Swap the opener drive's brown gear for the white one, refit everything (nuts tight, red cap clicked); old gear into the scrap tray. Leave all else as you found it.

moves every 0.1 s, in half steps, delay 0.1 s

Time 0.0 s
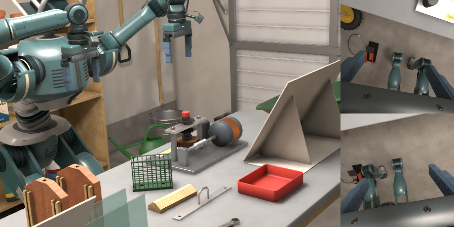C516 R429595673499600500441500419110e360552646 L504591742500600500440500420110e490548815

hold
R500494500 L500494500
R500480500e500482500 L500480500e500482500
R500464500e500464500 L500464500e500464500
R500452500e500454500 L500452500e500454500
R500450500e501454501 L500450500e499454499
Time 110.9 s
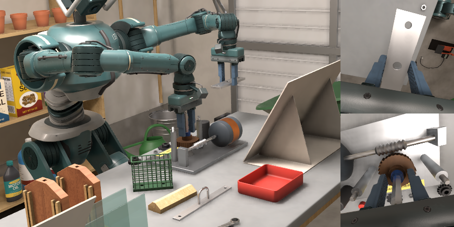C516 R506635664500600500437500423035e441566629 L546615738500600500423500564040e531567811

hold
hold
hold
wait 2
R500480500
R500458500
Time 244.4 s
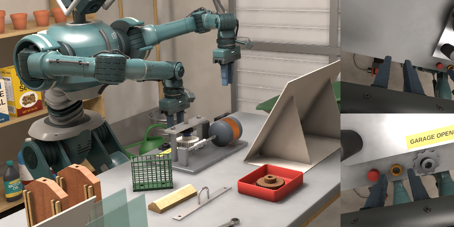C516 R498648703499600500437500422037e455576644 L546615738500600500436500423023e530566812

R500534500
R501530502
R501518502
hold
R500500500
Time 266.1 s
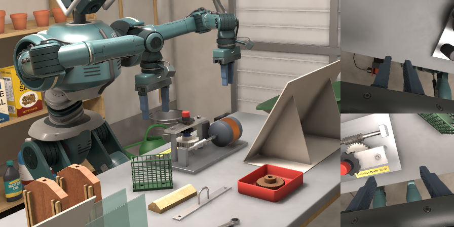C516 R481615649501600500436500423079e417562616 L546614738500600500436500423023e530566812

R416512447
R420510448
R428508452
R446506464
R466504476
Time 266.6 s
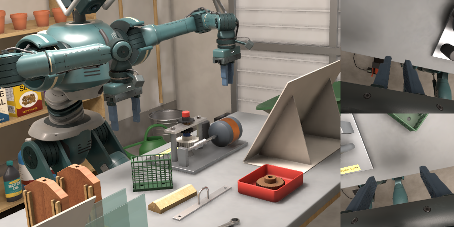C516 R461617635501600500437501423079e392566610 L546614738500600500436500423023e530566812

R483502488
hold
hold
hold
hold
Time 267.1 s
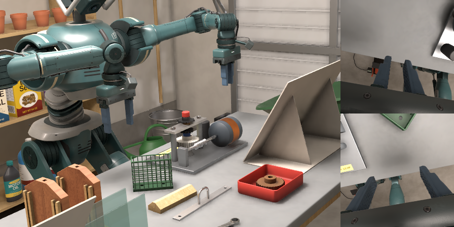C516 R457618633500600500437500423079e386568610 L546615738500600500436500423023e530566812

hold
hold
hold
hold
hold
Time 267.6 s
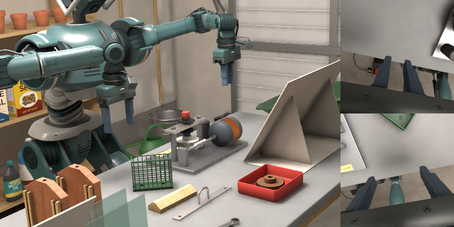C516 R458618633500600500437500423079e386567610 L546615738500600500436500423023e530566812

done
